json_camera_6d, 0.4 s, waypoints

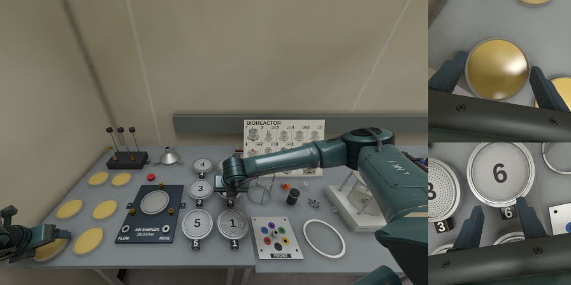R 56 189 611, 0 54 84, 100 1 -1, 45. L -527 318 508, -17 54 83, 90 -25 35, 85. Base. Camera 571, 0 -83 -56
{"right": {"position": [0.056, 0.189, 0.611], "rotation": [0.009, -0.843, 0.538, 1.000, 0.007, -0.006], "gripper": 0.045}, "left": {"position": [-0.527, 0.318, 0.508], "rotation": [-0.393, -0.806, 0.443, 0.903, -0.248, 0.350], "gripper": 0.085}, "base": [0.000, 0.000, 0.000]}

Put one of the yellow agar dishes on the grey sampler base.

{"right": {"position": [0.056, 0.189, 0.611], "rotation": [0.009, -0.843, 0.538, 1.000, 0.007, -0.006], "gripper": 0.045}, "left": {"position": [-0.425, 0.232, 0.512], "rotation": [-0.393, -0.807, 0.441, 0.903, -0.248, 0.350], "gripper": 0.083}, "base": [0.000, 0.000, 0.000]}
